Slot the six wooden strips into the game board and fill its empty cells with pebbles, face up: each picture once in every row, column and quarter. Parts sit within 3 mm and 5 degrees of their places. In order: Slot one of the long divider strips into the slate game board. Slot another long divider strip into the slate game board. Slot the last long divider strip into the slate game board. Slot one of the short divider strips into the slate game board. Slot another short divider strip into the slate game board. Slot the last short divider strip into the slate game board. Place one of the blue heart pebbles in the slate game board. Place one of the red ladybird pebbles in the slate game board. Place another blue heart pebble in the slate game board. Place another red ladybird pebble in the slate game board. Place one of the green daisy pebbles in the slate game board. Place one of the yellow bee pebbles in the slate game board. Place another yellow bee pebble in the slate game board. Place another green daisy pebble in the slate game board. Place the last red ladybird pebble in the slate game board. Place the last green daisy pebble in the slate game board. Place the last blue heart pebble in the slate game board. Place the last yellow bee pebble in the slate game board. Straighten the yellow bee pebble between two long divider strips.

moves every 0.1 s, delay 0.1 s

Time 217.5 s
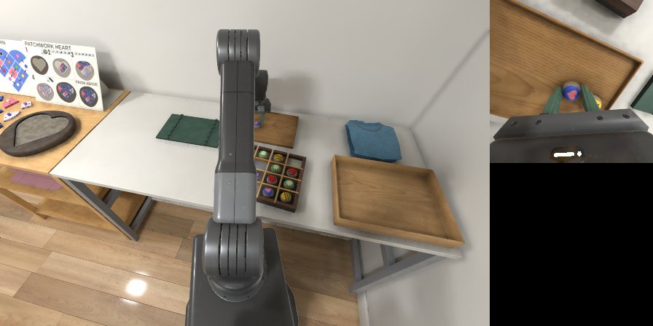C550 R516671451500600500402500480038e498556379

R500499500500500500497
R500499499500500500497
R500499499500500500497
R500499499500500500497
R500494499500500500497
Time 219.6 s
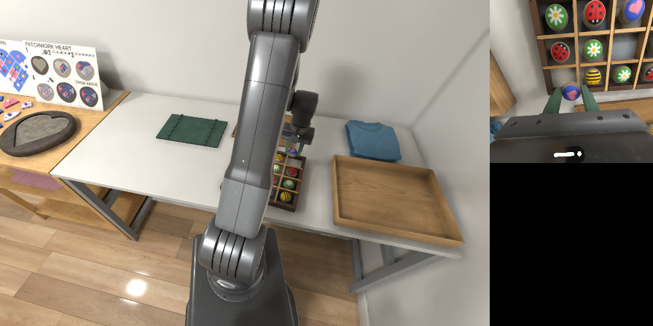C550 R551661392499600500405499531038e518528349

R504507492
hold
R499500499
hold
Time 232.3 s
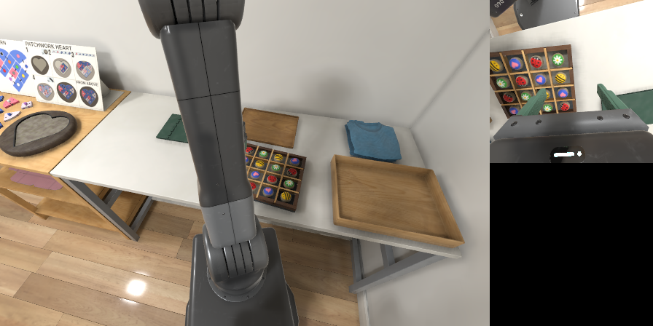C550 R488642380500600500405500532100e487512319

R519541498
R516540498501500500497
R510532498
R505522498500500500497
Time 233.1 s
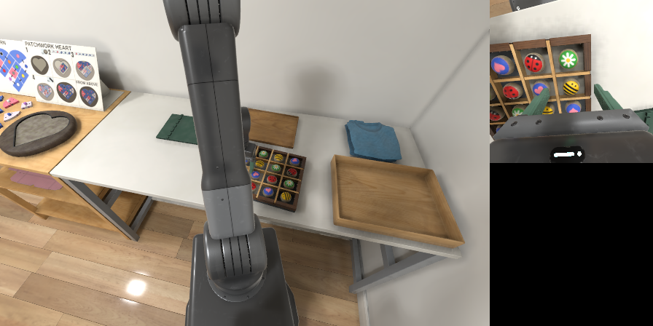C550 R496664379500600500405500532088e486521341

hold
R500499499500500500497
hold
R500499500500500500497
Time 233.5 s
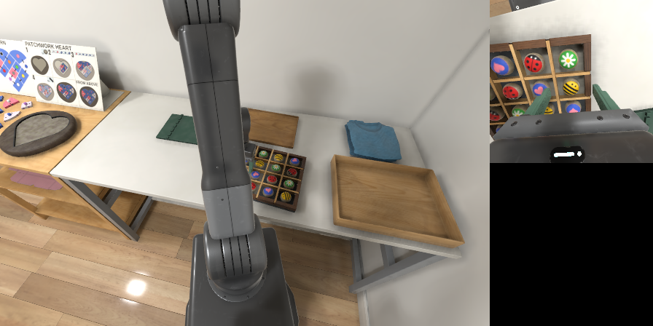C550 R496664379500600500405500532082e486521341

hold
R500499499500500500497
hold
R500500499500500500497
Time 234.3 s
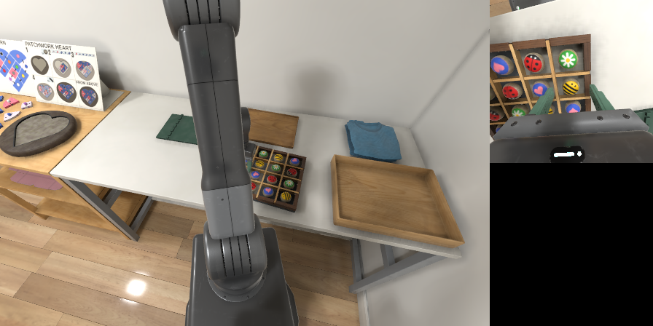C550 R496664379500600500405500532070e486521341

hold
R501499499500500500497
hold
R500500500500500500497
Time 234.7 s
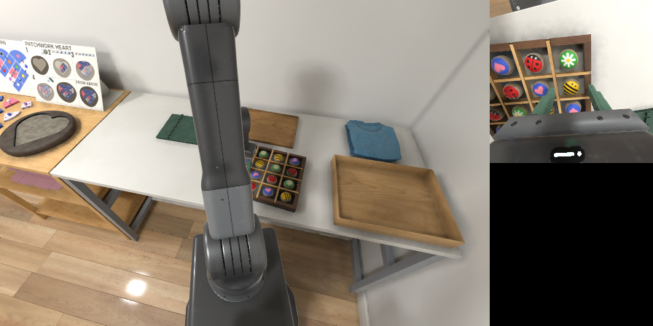C550 R496664379500600500405500532064e486521341

hold
R500500499501500500497
hold
R500499499500500500497
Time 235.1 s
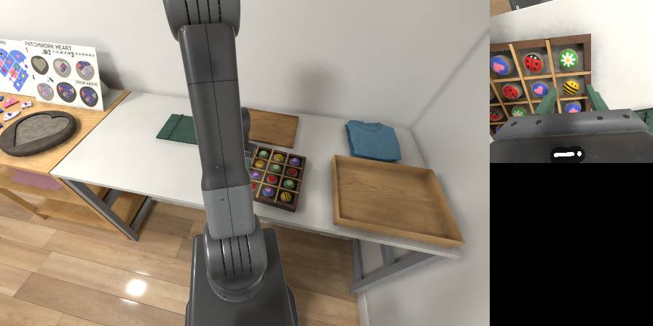C550 R496664379500600501405500532058e486521341

hold
R500499499500500500497
hold
R500500499500500500497
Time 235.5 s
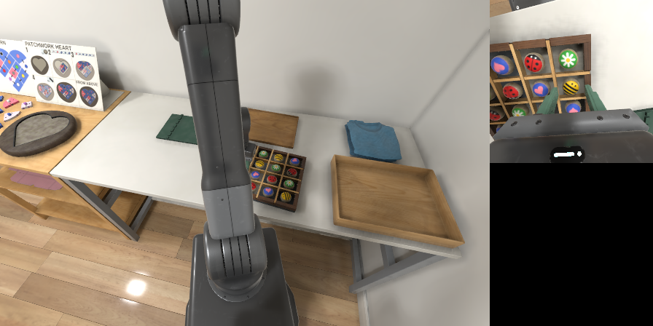C550 R496664379500600500405500532052e486521341

hold
R500500500500500500497
hold
R500501499500500500497
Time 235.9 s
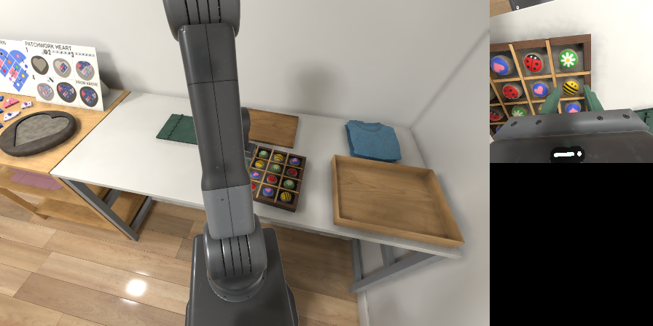C550 R496664379500600500405500532046e486521341

R500507498
R500510499500500500497
R500509499
R500505499500500500496
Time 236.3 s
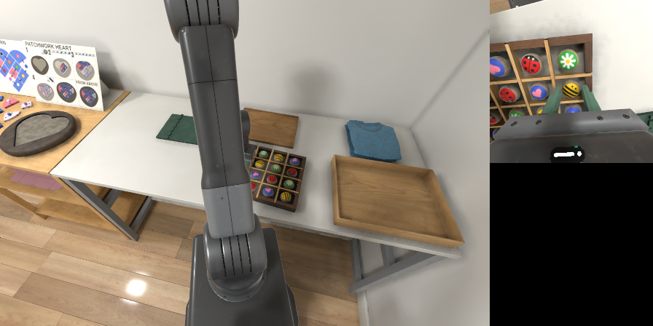C550 R496667379500600500405500532040e486523344

R500502499
hold
hold
R500500499501500500506
hold
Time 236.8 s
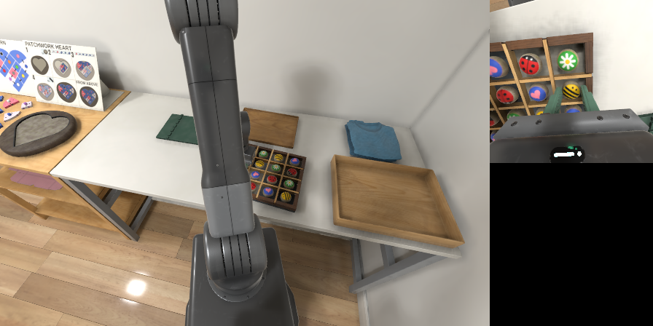C550 R496668379500600500405500532036e485524345

R500500499500500500500
hold
hold
R500500500
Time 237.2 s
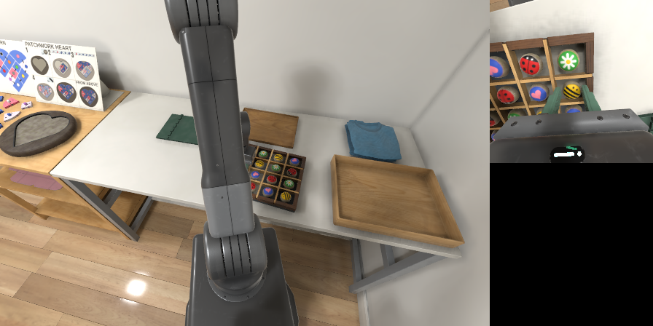C550 R496668379500600500405500532040e485524345

hold
hold
R500500499500500500496
hold
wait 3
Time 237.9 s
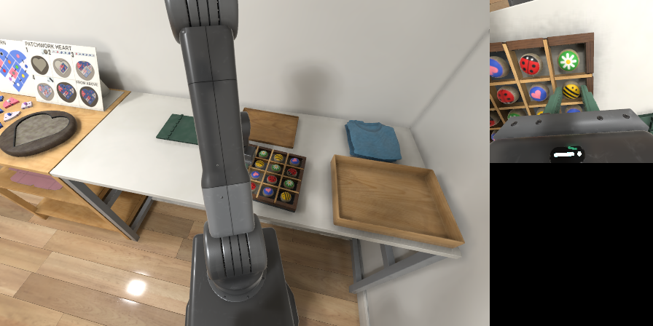C550 R496668379500600500405500532036e486524345

R500499499500500500497
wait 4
R500489500
R500477500500500500540
R496462499500500500540
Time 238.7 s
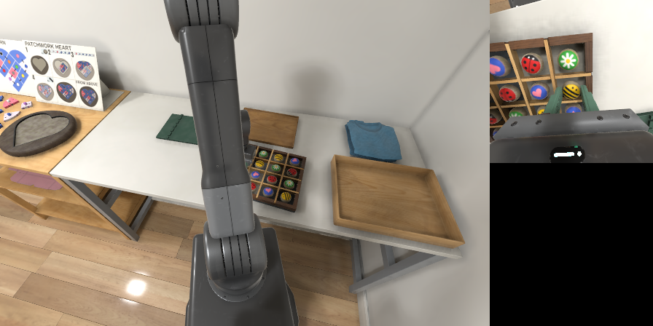C550 R496665379500600500405500532035e486523344

R491453499500500500540
R483450501500500500540
R477454502500500500539
R477464502
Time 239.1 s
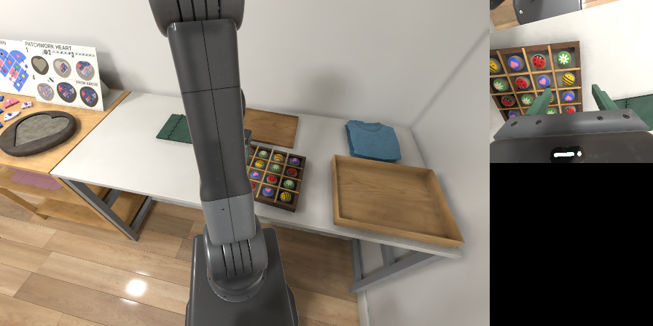C550 R489643380500600500405500532099e487512322

R482475501
R490486501
R496494500
hold
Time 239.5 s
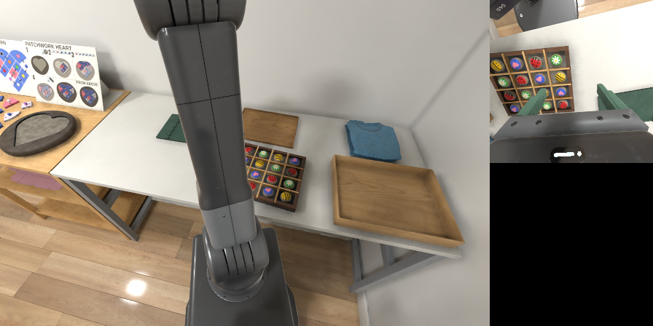C550 R485636380500600500405500532100e487511316

hold
hold
R505509499500500500460
R511520499500500500460
R517531499500500500460
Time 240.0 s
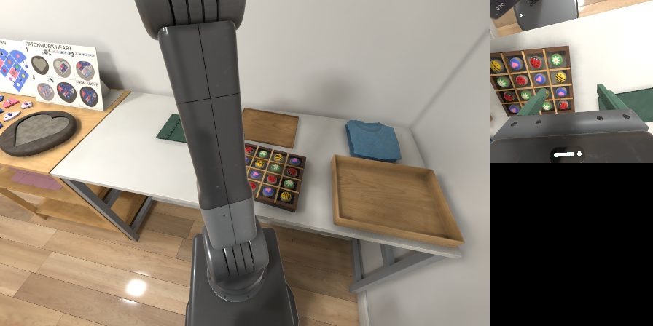C550 R486639380500600500405500532100e487511317

R519538498
R518541498500500500460
R514539498500500500471
R509531499
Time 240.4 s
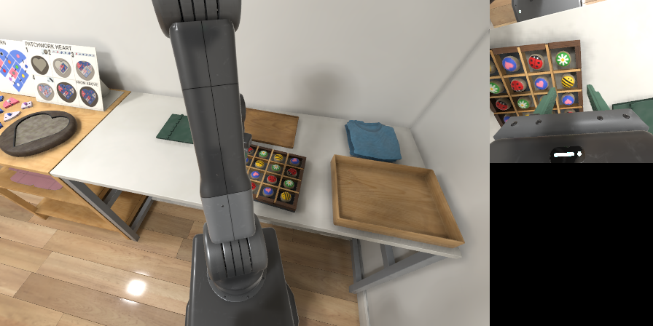C550 R493655379500600499405500532060e486516331

R504522499
R501512499
R500505499
R500501499
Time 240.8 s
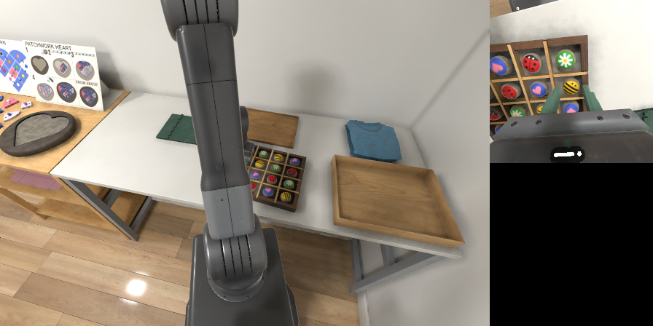C550 R495664379500600500405500532043e486521341

hold
hold
R500503499
R500507499
R500508499
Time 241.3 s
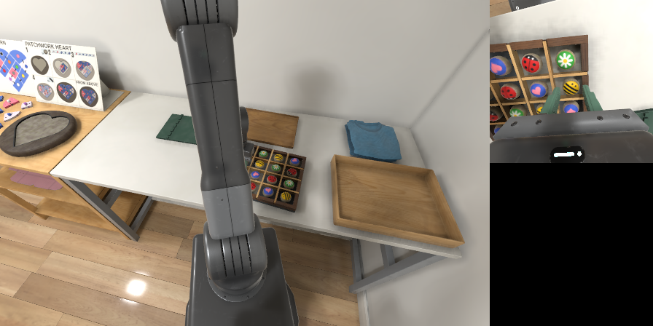C550 R495664379500600500405500532043e485521342

R500506499
hold
hold
hold
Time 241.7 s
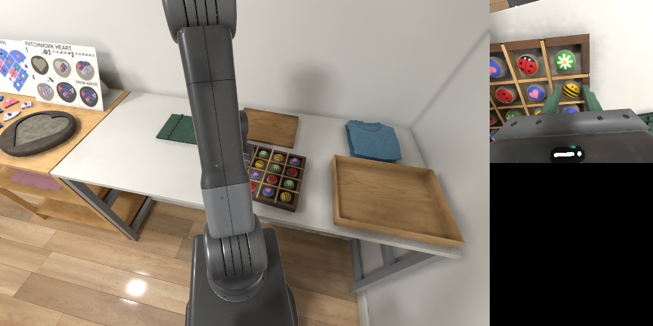C550 R495667379500600500405500532043e485523344

hold
R501499500501500500497
R501499500501500500496
R500500499500500500500
hold
R500500499500500500497
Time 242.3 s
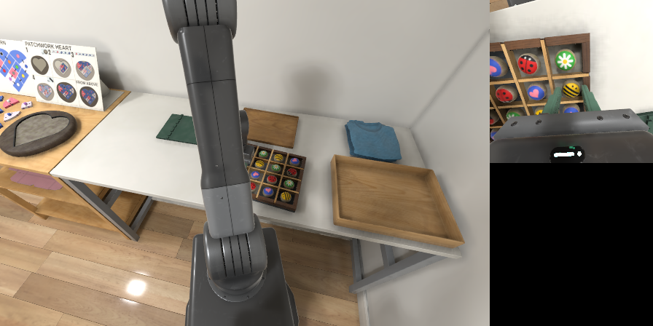C550 R495667379500600500405500532039e485523344

hold
R500499499500500500497
hold
R500499499500500500497
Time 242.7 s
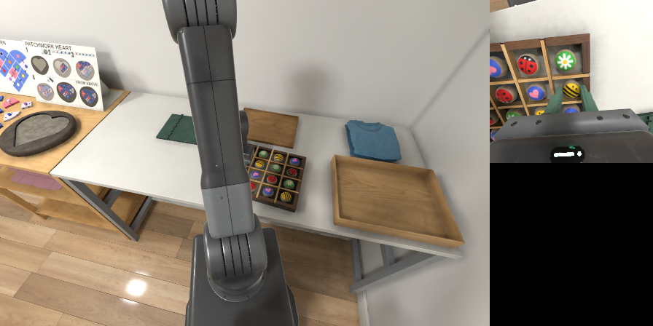C550 R495667379500600500405500532033e485523344

hold
hold
R502501499500500500497
R503501499
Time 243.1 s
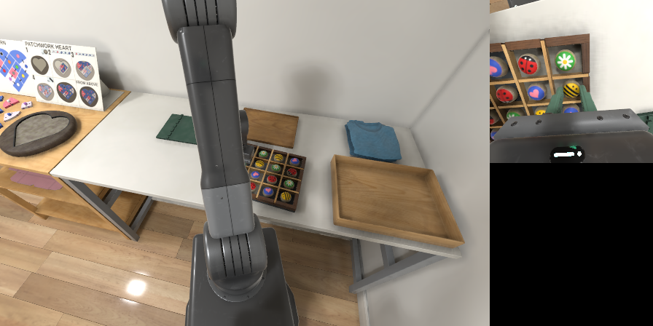C550 R495667379500600500405500532030e485523344

R504501498500500500496
R504501498500500500509
R503502498500500500497
R501502499500500499511
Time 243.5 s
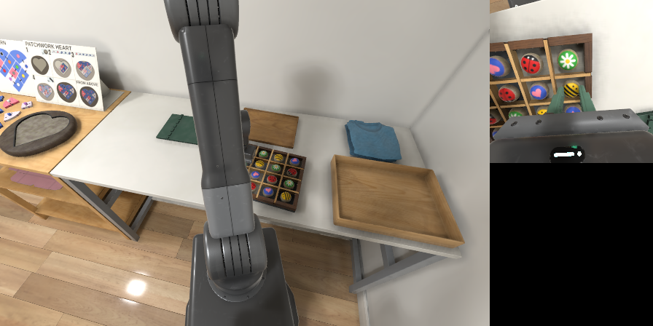C550 R496666379499600500405499532029e486523344

hold
hold
hold
hold
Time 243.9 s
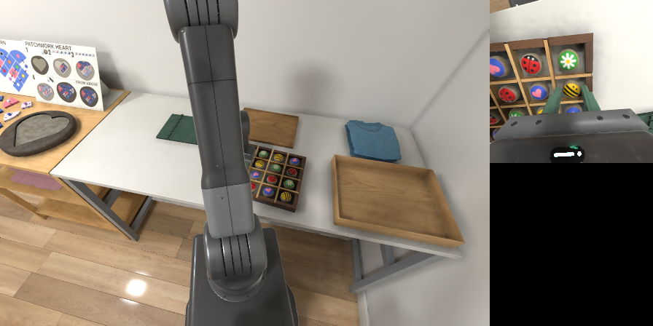C550 R496667379500600500405500532039e485523344

hold
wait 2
R500489499
R500477499500500500540
R496463499500500500540
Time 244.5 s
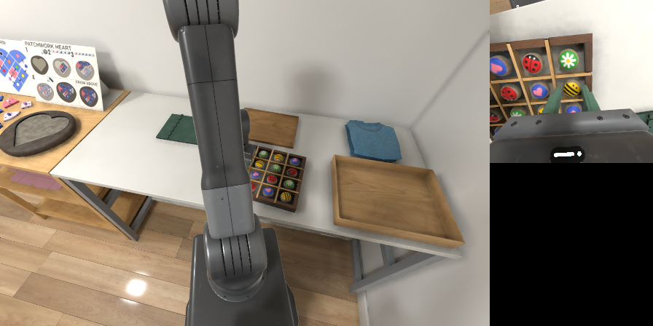C550 R496662379500600500405500532039e486520340

R491454500500500500540
R483451501500500500540
R477455502500500500525
R477465502
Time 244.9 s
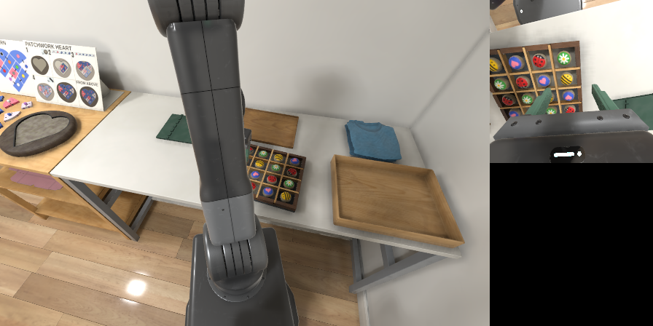C550 R491645379501600501405500532079e487514325

R483477501
R490488501
R496495500
R499498500
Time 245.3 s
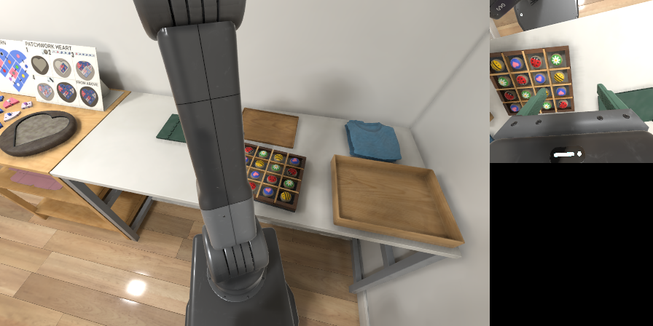C550 R484636380501600500405501532100e487511316

hold
hold
hold
hold
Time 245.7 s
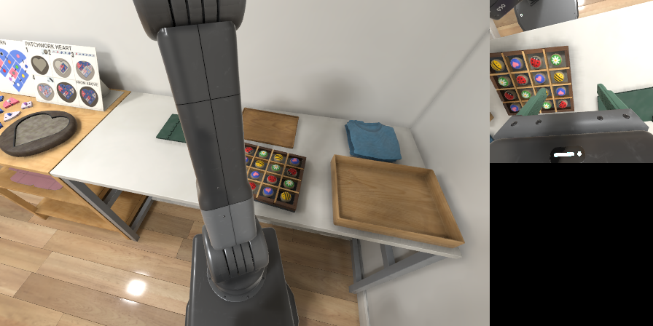C550 R484636380501600500405500532100e487511316

hold
hold
hold
hold
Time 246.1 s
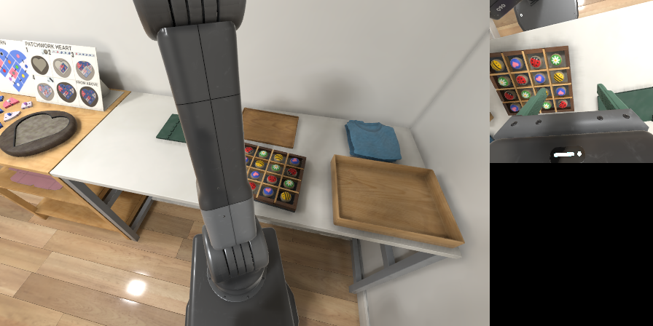C550 R484636380501600500405500532100e487511316

done
